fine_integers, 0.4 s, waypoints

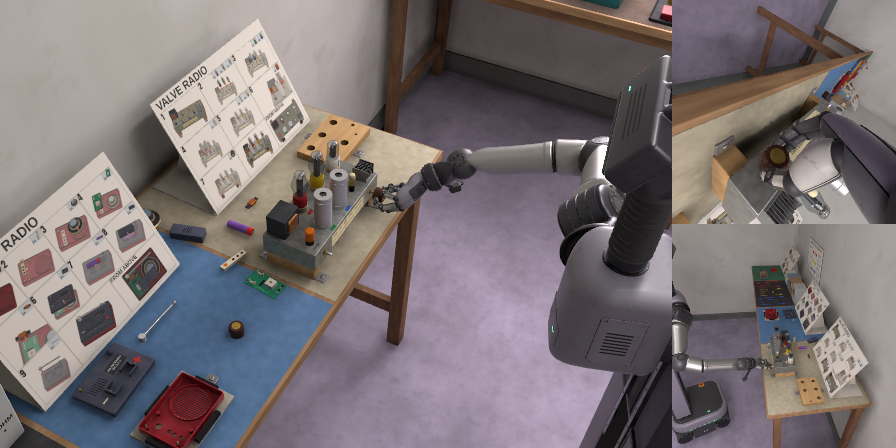R 462 -453 61, 82 -40 -41, 31 91 -26, 24, tips 12 20 104, 20 56 105, 6 57 105, -8 36 47. Base. Camera 367 869 1289, 11 -70 -71, -99 -16 1
46157,-45342,6063,1642,20197,-4702,2422,1248,1964,10418,1957,5624,10520,565,5669,10471,-838,3592,4665,0,0,0

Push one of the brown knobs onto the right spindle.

47655,-45835,6105,1625,20192,-4713,938,1504,4966,9316,1758,4060,10012,455,4356,9934,-834,3549,4699,-2,-15,0
